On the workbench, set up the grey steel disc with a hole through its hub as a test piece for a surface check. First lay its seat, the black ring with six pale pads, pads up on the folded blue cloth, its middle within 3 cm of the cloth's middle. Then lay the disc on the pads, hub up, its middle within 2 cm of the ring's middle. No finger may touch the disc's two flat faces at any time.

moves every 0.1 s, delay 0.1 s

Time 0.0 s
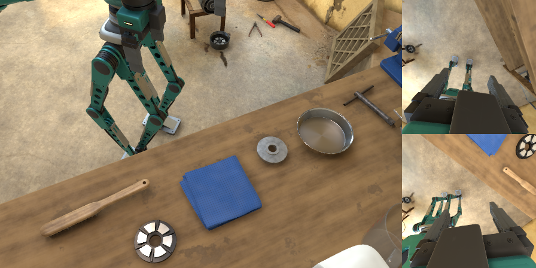C557 R471630389500600500464500407094e399590387 L518647457500600500464500407094e527592531

hold
R496504495499503500500
R490509487498507499500
R486514479497512498500e485526495
R485518473497515498500e482519500
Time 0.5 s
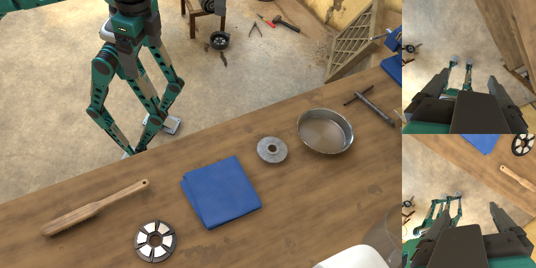C557 R469632385501600498457499410094e397594386 L518647457500600500464500407094e527592531

R487520470496516498500e482507505
R490521468495516498500e485499507
R492521466495517498500
R495520464496517498500
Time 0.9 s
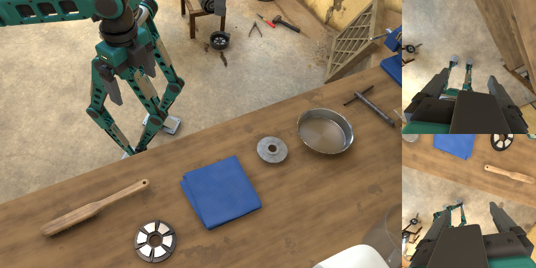C557 R463641371503600492437496423094e390598387 L518647457500600500464500407094e527592531

R498520463496516497500
R501520463495516497500
R504520462495516498500e510518490
R507520461496517498500
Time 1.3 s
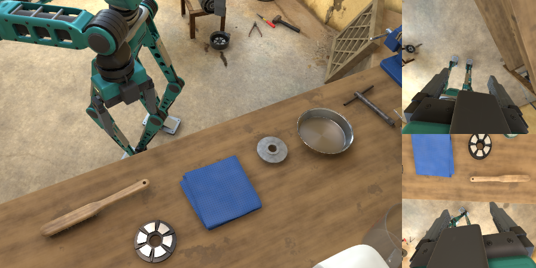C557 R463650355504599484419494442094e390600386 L518647457500600500464500407094e527592531

R509519462496516497500
R509517464495514498500
R509516465495513498500e526564488
R510519463496515497500e533563492
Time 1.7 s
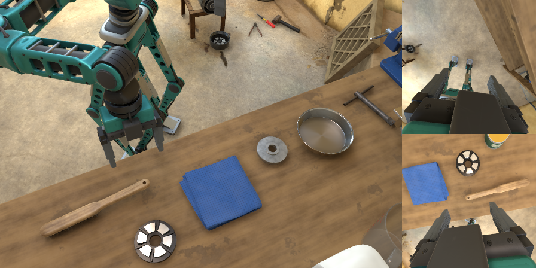C557 R466658338503597478408494462094e397614381 L518647457500600500464500407094e527592531

R513520460496516497500
R514519459495516498500
R513519460495517498500
R511521460495517498500
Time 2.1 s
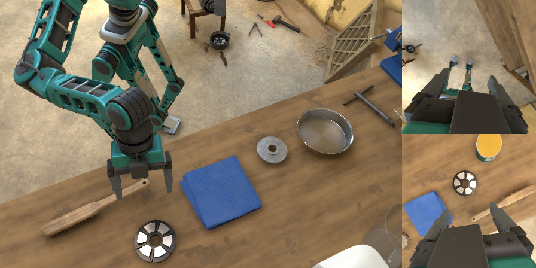C557 R471667321501596472401497486094e413636378 L518647457500600500464500407094e527592531

R509524462495516498500
R506529468496513498500
R503533475497509498500
R501531485498505499500
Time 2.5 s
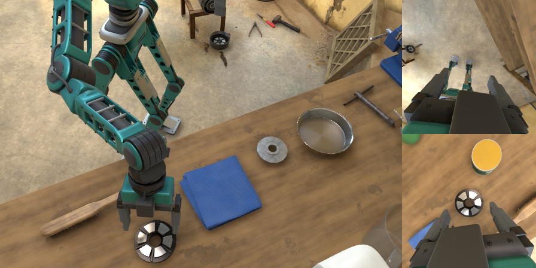C557 R474679306496594467400499508094e428639379 L518647457500600500464500407094e527592531

R501525493
R500514498
hold
hold
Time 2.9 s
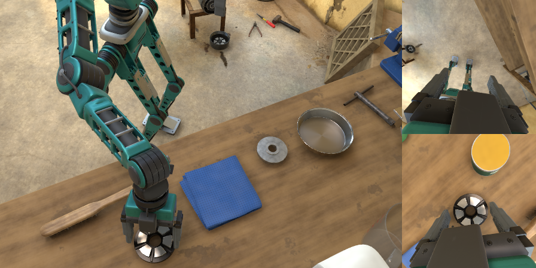C557 R474688303496594466401499511094e433641380 L518647457500600500464500407094e527592531

hold
R500505499500500499500
R499511499
R499513500
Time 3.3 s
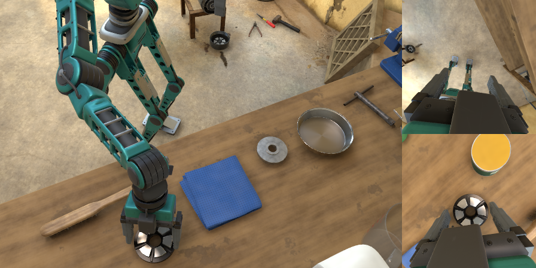C557 R474689303497594466401500511094e432642380 L518647457500600500464500407094e527592531

R500512500
R500508500
hold
hold
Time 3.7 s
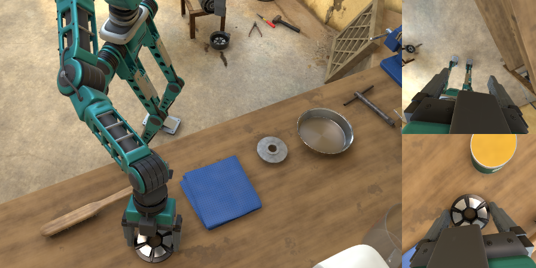C557 R474693303497594466401500511094e432643381 L518647457500600500464500407094e527592531

R500500500499500500472
hold
R500499500
hold
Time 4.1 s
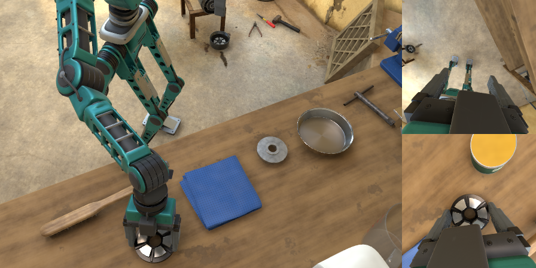C557 R474693303497594465401500511084e432643381 L518647457500600500464500407094e527592531

hold
hold
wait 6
R500490500
R501480501500499500500
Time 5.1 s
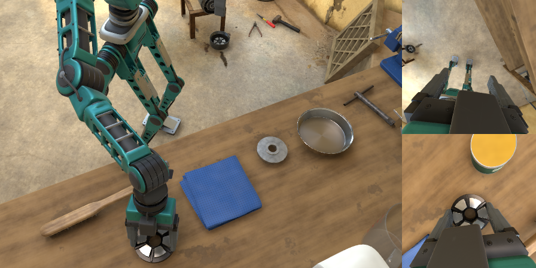C557 R474693303497594465401500511080e432643381 L518647457500600500464500407094e527592531

R506467505500495499500
R513461511500491500500e498494498
R524470520500488500500
R534484528500487500500
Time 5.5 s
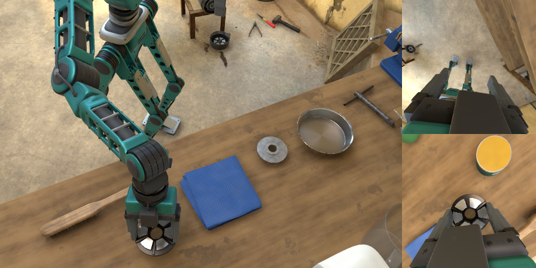C557 R477682305499594465400500503080e430641380 L518647457500600500464500407094e527592531

R538493532500486500500
R539497533501485500500
R539499533501485500500
R540499533500486500500
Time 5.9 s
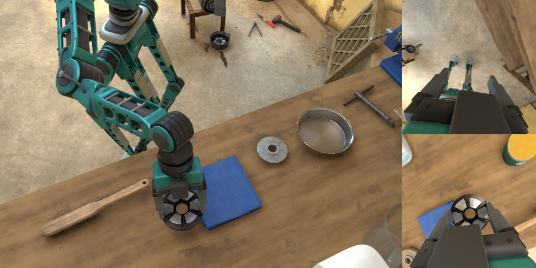C557 R493678318506594466402500482080e433643381 L518647457500600500464500407094e527592531

R538503533500486500500
R534507530500487500500e516510507
R523513520500492500500
R511516510
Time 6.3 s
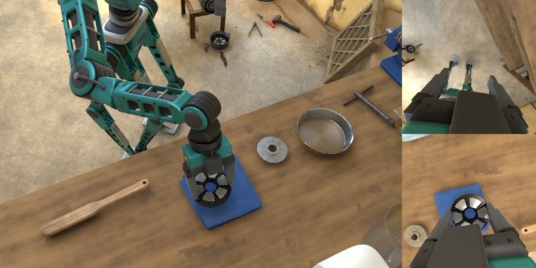C557 R509680332513594468408500462080e439646383 L518647457500600500464500407094e527592531

R503511503
hold
hold
hold
